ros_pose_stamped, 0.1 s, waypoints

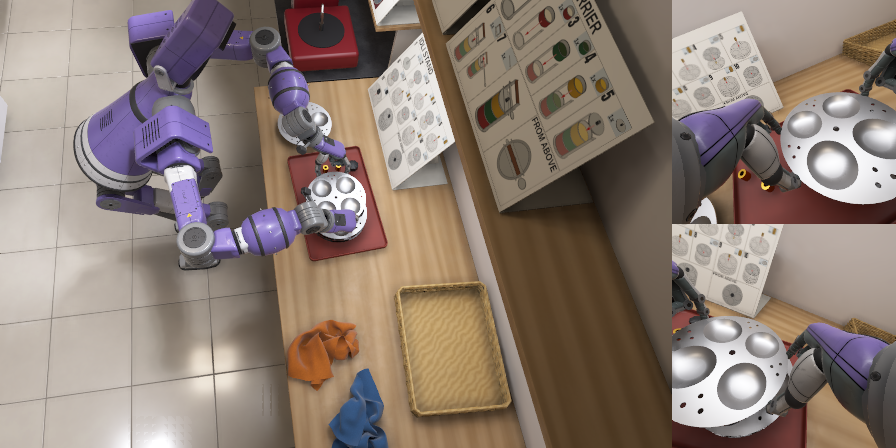R 512 -431 92, 3 27 -96, 100 -10 0, 50, tips 13 2 124, 14 90 125, 6 44 73, -10 40 65. L 529 -258 92, -2 -28 -96, -100 9 0, 48, tips 13 -4 124, 14 -91 125, 6 -44 73, -10 -40 64. Base. Camera 245 -1101 1551, 16 41 -90, 97 -22 7
right_pose: {position: {x: 0.5118, y: -0.4311, z: 0.0922}, orientation: {x: -0.734, y: -0.666, z: -0.102, w: 0.089}}
right_gripper: {position: 0.0502}
right_thumb: {thumb_x: 0.0135, thumb_y: 0.0016, thumb_z: 0.1243}
right_index: {index_x: 0.0139, index_y: 0.0900, index_z: 0.1251}
right_middle: {middle_x: 0.0061, middle_y: 0.0436, middle_z: 0.0729}
right_ring: {ring_x: -0.0099, ring_y: 0.0401, ring_z: 0.0647}
left_pose: {position: {x: 0.5290, y: -0.2580, z: 0.0921}, orientation: {x: 0.667, y: -0.732, z: 0.095, w: 0.102}}
left_gripper: {position: 0.0485}
left_thumb: {thumb_x: 0.0131, thumb_y: -0.0037, thumb_z: 0.1239}
left_index: {index_x: 0.0140, index_y: -0.0907, index_z: 0.1251}
left_middle: {middle_x: 0.0062, middle_y: -0.0436, middle_z: 0.0726}
left_ring: {ring_x: -0.0100, ring_y: -0.0403, ring_z: 0.0644}
base: {forward: 0.0000, left: 0.0000, turn_left: 0.000}

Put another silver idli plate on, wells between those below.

right_pose: {position: {x: 0.5111, y: -0.4044, z: 0.1041}, orientation: {x: -0.738, y: -0.660, z: -0.102, w: 0.095}}
right_gripper: {position: 0.0490}
right_thumb: {thumb_x: 0.0154, thumb_y: 0.0023, thumb_z: 0.1245}
right_index: {index_x: 0.0148, index_y: 0.0891, index_z: 0.1253}
right_middle: {middle_x: 0.0058, middle_y: 0.0436, middle_z: 0.0734}
right_ring: {ring_x: -0.0099, ring_y: 0.0402, ring_z: 0.0652}
left_pose: {position: {x: 0.5202, y: -0.2292, z: 0.1048}, orientation: {x: 0.661, y: -0.737, z: 0.094, w: 0.104}}
left_gripper: {position: 0.0453}
left_thumb: {thumb_x: 0.0152, thumb_y: -0.0052, thumb_z: 0.1242}
left_index: {index_x: 0.0148, index_y: -0.0893, index_z: 0.1253}
left_middle: {middle_x: 0.0062, middle_y: -0.0436, middle_z: 0.0731}
left_ring: {ring_x: -0.0100, ring_y: -0.0403, ring_z: 0.0650}
